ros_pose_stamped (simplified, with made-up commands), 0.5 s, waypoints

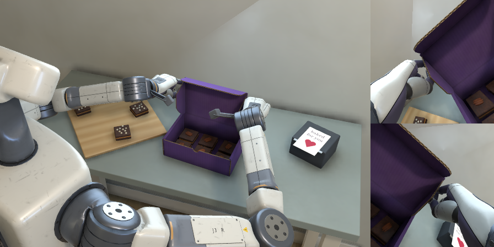R 722 -123 969, 35 15 -93, 85 37 38, 0, tips 31 79 93, 28 107 124, 6 41 64, -10 37 59, -22 37 55. L 655 137 968, 37 4 -93, -92 -10 -38, 0, tips 32 -79 93, 29 -110 121, 5 -40 64, -10 -38 59, -22 -38 54. Camera -180 -611 1835, 58 48 -66, 64 -77 -1
right_pose: {position: {x: 0.7222, y: -0.1233, z: 0.9687}, orientation: {x: 0.537, y: 0.821, z: 0.161, w: 0.105}}
right_gripper: {position: 0.0000}
right_thumb: {thumb_x: 0.0315, thumb_y: 0.0787, thumb_z: 0.0934}
right_index: {index_x: 0.0282, index_y: 0.1065, index_z: 0.1239}
right_middle: {middle_x: 0.0056, middle_y: 0.0405, middle_z: 0.0640}
right_ring: {ring_x: -0.0099, ring_y: 0.0375, ring_z: 0.0587}
right_little: {little_x: -0.0219, little_y: 0.0373, little_z: 0.0547}
left_pose: {position: {x: 0.6553, y: 0.1367, z: 0.9681}, orientation: {x: -0.730, y: 0.656, z: -0.130, w: 0.141}}
left_gripper: {position: 0.0000}
left_thumb: {thumb_x: 0.0316, thumb_y: -0.0790, thumb_z: 0.0934}
left_index: {index_x: 0.0289, index_y: -0.1099, index_z: 0.1213}
left_middle: {middle_x: 0.0055, middle_y: -0.0399, middle_z: 0.0637}
left_ring: {ring_x: -0.0101, ring_y: -0.0378, ring_z: 0.0588}
left_little: {little_x: -0.0222, little_y: -0.0377, little_z: 0.0545}

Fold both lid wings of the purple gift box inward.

right_pose: {position: {x: 0.6777, y: -0.1314, z: 0.9456}, orientation: {x: 0.501, y: 0.827, z: 0.219, w: 0.131}}
right_thumb: {thumb_x: 0.0344, thumb_y: 0.0776, thumb_z: 0.0943}
right_index: {index_x: 0.0289, index_y: 0.1103, index_z: 0.1210}
right_middle: {middle_x: 0.0056, middle_y: 0.0406, middle_z: 0.0639}
right_ring: {ring_x: -0.0099, ring_y: 0.0377, ring_z: 0.0589}
right_little: {little_x: -0.0216, little_y: 0.0369, little_z: 0.0551}
left_pose: {position: {x: 0.6118, y: 0.1218, z: 0.9450}, orientation: {x: -0.695, y: 0.673, z: -0.178, w: 0.182}}
left_thumb: {thumb_x: 0.0346, thumb_y: -0.0773, thumb_z: 0.0948}
left_index: {index_x: 0.0289, index_y: -0.1098, index_z: 0.1213}
left_middle: {middle_x: 0.0054, middle_y: -0.0399, middle_z: 0.0636}
left_ring: {ring_x: -0.0101, ring_y: -0.0380, ring_z: 0.0587}
left_little: {little_x: -0.0218, little_y: -0.0379, little_z: 0.0550}
